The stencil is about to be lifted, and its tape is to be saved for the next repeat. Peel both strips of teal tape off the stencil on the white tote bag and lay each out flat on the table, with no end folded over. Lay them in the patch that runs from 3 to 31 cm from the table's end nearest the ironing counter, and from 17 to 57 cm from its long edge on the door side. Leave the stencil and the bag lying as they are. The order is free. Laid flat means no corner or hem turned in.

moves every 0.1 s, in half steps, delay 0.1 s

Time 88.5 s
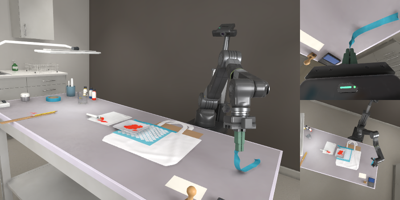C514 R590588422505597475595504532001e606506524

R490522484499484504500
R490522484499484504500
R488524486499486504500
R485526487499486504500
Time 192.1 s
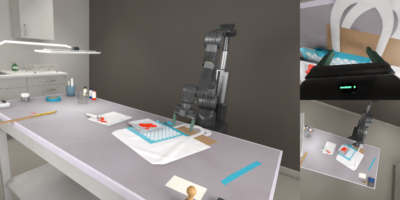C514 R556610536493600505580509440105e596477574

R499504502
R499504502
R499504502
R502504501
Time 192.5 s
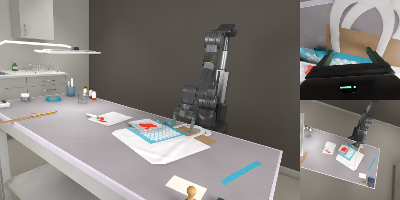C514 R556611536493600505580509440105e596477573

R502504501
R500504500
R499504502
R499504502
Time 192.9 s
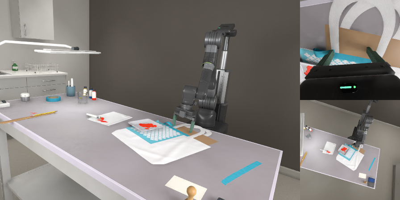C514 R556612536493600505580509440105e595478572

R501504502
R500500500
hold
hold
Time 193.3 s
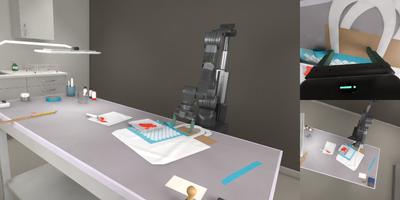C514 R556612536493600505580508440105e595478572

R501498502
hold
hold
R500502500
R500504500
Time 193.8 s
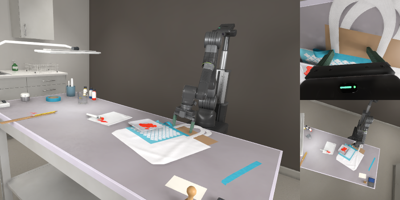C514 R556612536493600505580509440105e595478572

hold
hold
R504502499500500500460
R510504495502500501460
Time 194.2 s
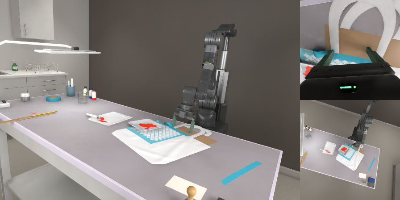C514 R556612536494600505580508440105e595478572

R518504489501500502460
R524506484
R526506485502500501460
R521504487502500501472
